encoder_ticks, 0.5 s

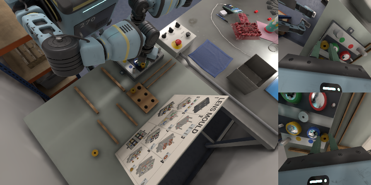R joints 133 9 -104 96 -76 78 146, 455 19 82, 0 0 -100, 89 46 0, 26. L joints 111 33 -78 138 92 -100 -143, 313 108 82, 0 1 -100, 93 37 0, 27. Torso joints 387. Base. Camera 719 -326 712, -24 32 -92, 70 71 6
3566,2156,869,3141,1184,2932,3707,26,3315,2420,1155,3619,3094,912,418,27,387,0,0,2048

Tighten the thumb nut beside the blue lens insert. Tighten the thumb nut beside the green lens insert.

3525,2166,923,3144,1140,2982,3007,41,3331,2424,1147,3620,3101,925,1130,42,386,0,0,2048
